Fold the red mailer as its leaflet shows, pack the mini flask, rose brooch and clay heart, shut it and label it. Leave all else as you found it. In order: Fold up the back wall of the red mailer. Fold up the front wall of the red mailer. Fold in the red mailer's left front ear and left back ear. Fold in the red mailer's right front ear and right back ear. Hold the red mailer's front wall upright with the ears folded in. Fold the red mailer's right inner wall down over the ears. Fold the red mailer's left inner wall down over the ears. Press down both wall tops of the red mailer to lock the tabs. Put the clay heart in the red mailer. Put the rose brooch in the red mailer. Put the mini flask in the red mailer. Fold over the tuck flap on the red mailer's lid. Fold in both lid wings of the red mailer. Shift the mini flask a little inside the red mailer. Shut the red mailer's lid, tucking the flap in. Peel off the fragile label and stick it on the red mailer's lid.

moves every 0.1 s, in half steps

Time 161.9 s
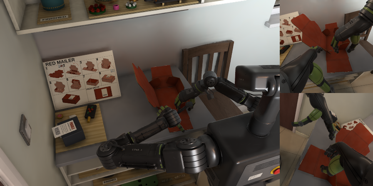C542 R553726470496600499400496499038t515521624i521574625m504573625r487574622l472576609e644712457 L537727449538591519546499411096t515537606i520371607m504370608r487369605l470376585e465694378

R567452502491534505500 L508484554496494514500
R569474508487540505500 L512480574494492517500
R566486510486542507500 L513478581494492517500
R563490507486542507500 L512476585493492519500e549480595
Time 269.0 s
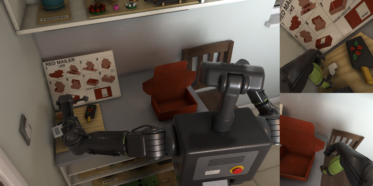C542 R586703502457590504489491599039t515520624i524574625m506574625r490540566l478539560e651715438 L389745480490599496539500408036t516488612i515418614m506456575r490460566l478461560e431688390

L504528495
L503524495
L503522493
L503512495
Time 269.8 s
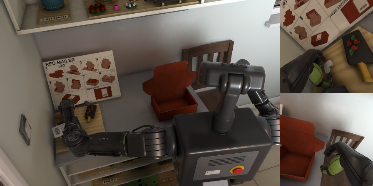C542 R586703502457590504489491599039t515520624i524574625m506574625r490540566l478539560e651715438 L389752479490599497539501408036t515488612i515418613m506456575r490460566l478461560e432690390

L503504497t501495495
L503504497
L503500497t500496498i500504499
L504498495t500495499i500505500
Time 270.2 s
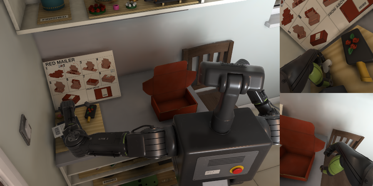C542 R586703502457590504489491599039t515520624i524574625m506574625r490540566l478539560e651715438 L390753479490599497539501408027t516482607i516424608m506456575r490460566l478461560e432691389

L503498495t501495499
L502500496t501496500i501505500
Lt500501500i500501500
Lt499500500i500503499m500500499r500500499l500500499
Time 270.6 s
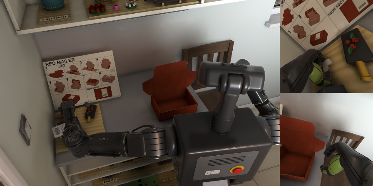C542 R586703502457590504489491599039t515520624i524574625m506574625r490540566l478539560e651715438 L390753479490599497539501408023t517480607i517427608m506456575r490460566l478461560e432690389

Lt500498499i501504498m500500497r500500497l501500497
Li501504499
Lt501496499i501504499m500500497r500500497
Li500504500m501500497r500500497l501500497
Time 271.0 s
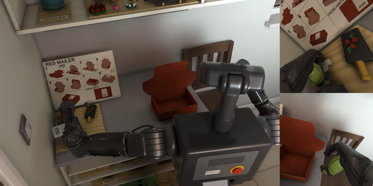C542 R586703502457590504489491599039t515520624i524574625m506574625r490540566l478539560e651715438 L390753479490599497539501408022t517479606i517428607m506456571r490460563l479461557e432691389

Lm501500497r500500497
Lm500500497r500500497
Lm500500497r500500497l500500498
hold
Lt499497499m500500497r500499498l500499499
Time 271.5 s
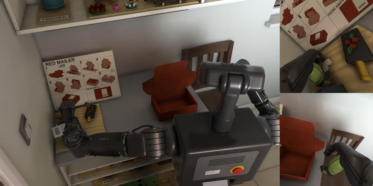C542 R586703502457590504489491599039t515520624i524574625m506574625r490540566l478539560e651715438 L390753479490599497539501408022t517479606i517428607m506456567r491460559l479461554e432690389

hold
L501498498
L501492498m500499499r499499499l500499499
L500486500
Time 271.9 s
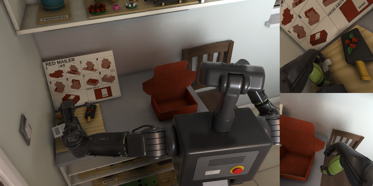C542 R586703502457590504489491599039t515520624i524574625m506574625r490540566l478539560e651715438 L390753479490599496539500408022t516479606i517428608m506456565r490459558l479460553e432690389

L502478501
L502472501
L501460503
L500446504
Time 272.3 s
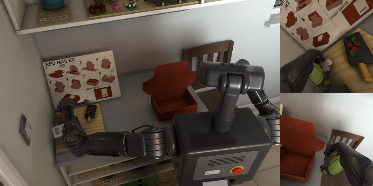C542 R586703502457590504489491599039t515520624i524574625m506574625r490540566l478539560e651715438 L390748479490599496539501408022t516479606i517428608m506455564r490459558l478459552e431689389

L499440506
L500444504
L500446504
L500452504
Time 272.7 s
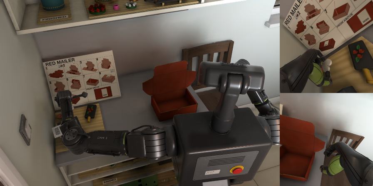C542 R586703502457590504489491599039t515520624i524574625m506574625r490540566l478539560e651715438 L389736481490599496539501408022t516479606i517428608m506455564r490459557l478459552e431685389

L501470503
hold
hold
hold
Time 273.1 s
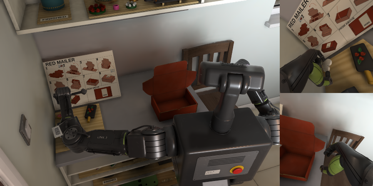C542 R586703502457590504489491599039t515520624i524574625m506574625r490540566l478539560e651715438 L389732481490599496539501408022t516479606i517428608m506455564r490459557l478459552e431685390

L528482502
L556468504
L571460504
L579460506499504502500
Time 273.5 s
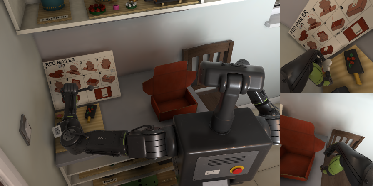C542 R586703502457590504489491599039t515520624i524574625m506574625r490540566l478539560e651715438 L401726482490599496538501408022t516479606i517428608m506455564r490459557l478459552e430683387

L586468504497514501500
L589478499497526501500e495484487
L588488494497536501500
L585494493496542500500
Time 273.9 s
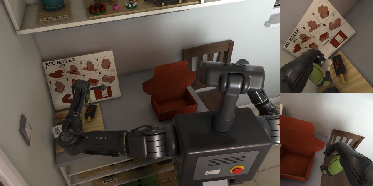C542 R586703502457590504489491599039t515520624i524574625m506574625r490540566l478539560e651715438 L420722482487599497517499402022t516479606i517428608m506455564r490459557l478459552e429680384

L583500492496544500500
L582500494497544501500
L580498493497544501500
L580498493496542500500
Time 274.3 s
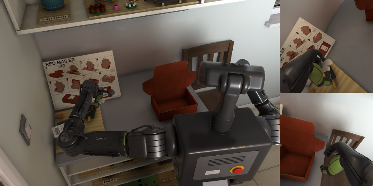C542 R586703502457590504489491599039t515520624i524574625m506574625r490540566l478539560e651715438 L437723481486599499484496401022t516479606i517428608m506455564r490459557l478459552e428680383

L581500491496542500500
L583498492497544501500
L580498493497544501500
L580498493496542500500
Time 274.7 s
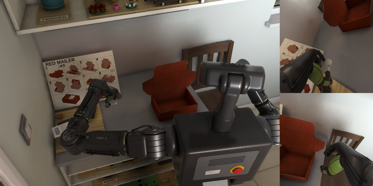C542 R586703502457590504489491599039t515520624i524574625m506574625r490540566l478539560e651715438 L455723480485599501452494412022t516479606i517428608m506455564r490459557l478459552e429682386

L580500493495542502500
L580500493497542503500
L580498493497542501500
L581498491496542500500
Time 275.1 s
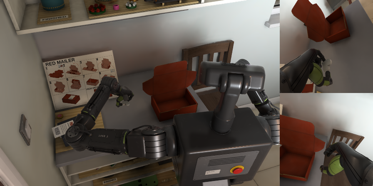C542 R586703502457590504489491599039t515520624i524574625m506574625r490540566l478539560e651715438 L473723478484599503427491432022t516479606i517428608m506455564r490459557l478459552e432686393

L581500491496542500500
L583500492497542501500
L587500498497540503500e527514556
L593502503497536501500e534514564
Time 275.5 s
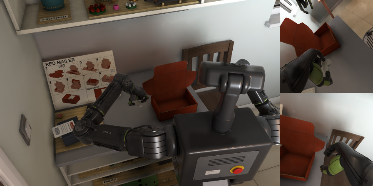C542 R586703502457590504489491599039t515520624i524574625m506574625r490540566l478539560e651715438 L491724477484599506410488459022t516479606i517428608m506455564r490459557l478459552e437690404

L595504509497528501500
L590506515498518499500
L586508520
L582508522500502500500
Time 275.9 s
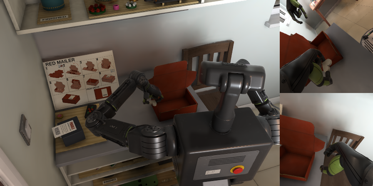C542 R586703502457590504489491599039t515520624i524574625m506574625r490540566l478539560e651715438 L511726481485599506405488470022t516479606i517428608m506455564r490459557l478459552e446694418

L581508524
L580508526
L579512525
L571518522
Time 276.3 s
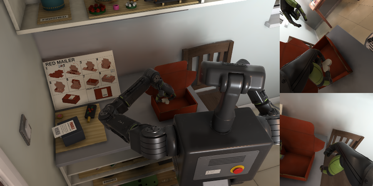C542 R587703502457590504489491599039t515520624i524574625m506574625r490540566l478539560e651715438 L529729487485599506405487470022t516479606i517428608m506455564r490459557l478459552e458697429

L551536514
L530550507
L513558501
L503556499
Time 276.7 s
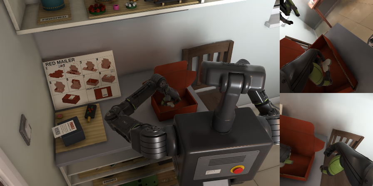C542 R587703502457590504489491599039t515520624i524574625m506574625r490540566l478539560e651715438 L535740489485599506405487470022t516479606i517428608m506455564r490459557l478459552e465702431

L498554499
L499550497
L499540497
L498532499
